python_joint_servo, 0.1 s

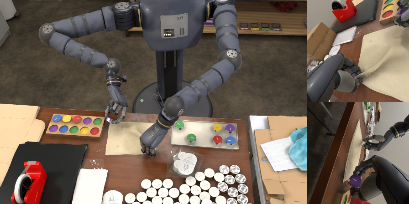R joints 94 81 -119 141 6 -59 27, 470 -317 41, 57 -54 -62, 69 72 0, 32, tips 14 21 125, 24 67 126, 6 69 125, -10 40 63, -22 39 57. L joints 82 -4 -87 52 86 -51 -8, 617 -167 16, 0 0 -100, -47 88 0, 0, tips 16 -42 122, 21 -58 125, 4 -56 125, -13 -52 121, -28 -54 109. Torso joints 518. Base. Camera 1262 -165 1032, -66 2 -76, 10 99 -5
right.servo_j([1.638, 1.407, -2.068, 2.457, 0.104, -1.022, 0.463])
right.gripper.move(0.032)
right.move_thumb(0.014, 0.021, 0.125)
right.move_index(0.024, 0.067, 0.126)
right.move_middle(0.006, 0.069, 0.125)
right.move_ring(-0.010, 0.040, 0.063)
right.move_little(-0.022, 0.039, 0.057)
left.servo_j([1.433, -0.075, -1.519, 0.909, 1.505, -0.892, -0.133])
left.gripper.move(0.000)
left.move_thumb(0.016, -0.042, 0.122)
left.move_index(0.021, -0.058, 0.125)
left.move_middle(0.004, -0.056, 0.125)
left.move_ring(-0.013, -0.052, 0.121)
left.move_little(-0.028, -0.054, 0.109)
torso.move(0.518)
base.move(0.000, 0.000, 0.000)

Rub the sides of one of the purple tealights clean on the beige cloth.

right.servo_j([1.756, 1.505, -1.991, 2.431, 0.483, -0.926, 0.303])
right.gripper.move(0.017)
right.move_thumb(0.015, 0.026, 0.124)
right.move_index(0.023, 0.063, 0.125)
right.move_middle(0.006, 0.067, 0.125)
right.move_ring(-0.010, 0.040, 0.064)
right.move_little(-0.021, 0.039, 0.057)
left.servo_j([1.433, -0.078, -1.520, 0.906, 1.504, -0.893, -0.132])
left.move_thumb(0.017, -0.053, 0.118)
left.move_index(0.020, -0.050, 0.122)
left.move_middle(0.004, -0.052, 0.123)
